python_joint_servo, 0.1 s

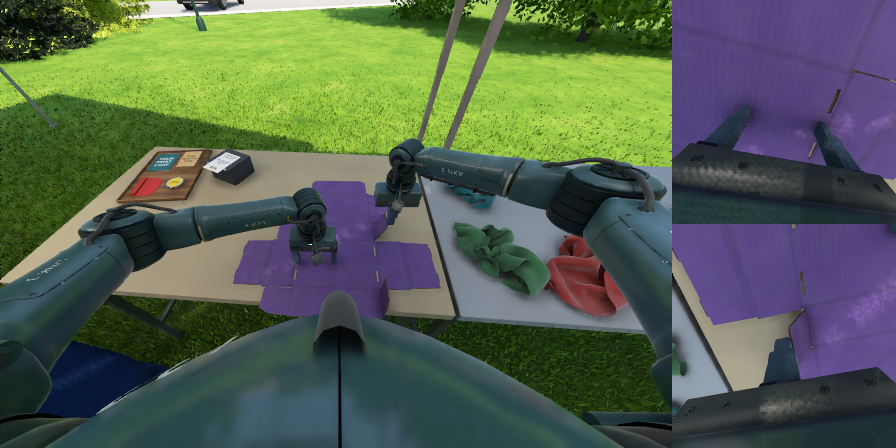R joints 79 26 -95 71 -96 78 -133, 547 -154 70, 0 -1 -100, 2 100 -1, 0. L joints 64 22 -88 89 -114 82 -113, 443 61 15, 0 0 -100, 1 100 0, 88. Torso joints 405. Base. Head 1 49. Camera 105 0 551, 66 1 -75, 1 -100 0
right.servo_j([1.382, 0.455, -1.664, 1.238, -1.680, 1.362, -2.322])
right.gripper.move(0.000)
left.servo_j([1.115, 0.388, -1.528, 1.546, -1.991, 1.432, -1.975])
left.gripper.move(0.088)
torso.move(0.405)
base.move(0.000, 0.000, 0.000)
head.move(0.011, 0.850)

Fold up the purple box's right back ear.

right.servo_j([1.371, 0.373, -1.661, 1.186, -1.682, 1.358, -2.291])
left.servo_j([1.103, 0.383, -1.539, 1.528, -1.999, 1.414, -1.993])
torso.move(0.404)
